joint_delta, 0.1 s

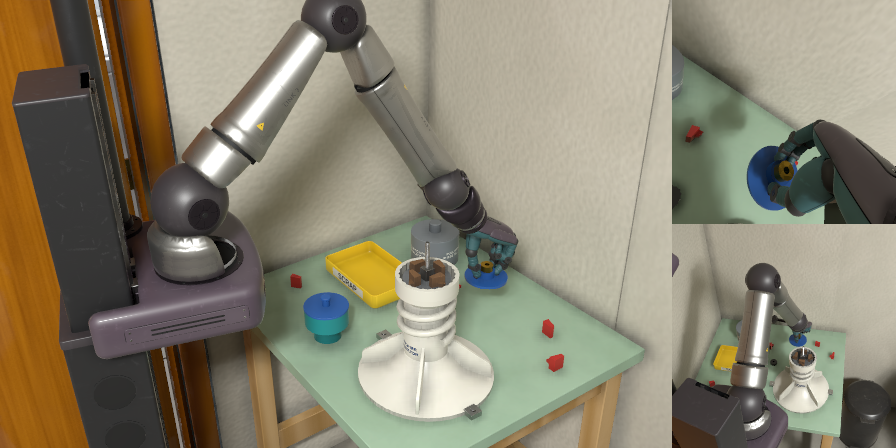R joints -15 49 -14 102 -58 -14 59, 601 64 781, -2 -1 -100, 98 19 -2, 24, tips 16 26 124, 24 64 125, 6 64 126, -10 43 56, -22 42 51. Torso joints 646. Base. Camera -4 -1044 1577, 24 84 -48, 96 -29 -4

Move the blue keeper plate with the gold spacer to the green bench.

R362657385416763513505485t501518495i499491497m500491496r500500500l500500500 B500500500
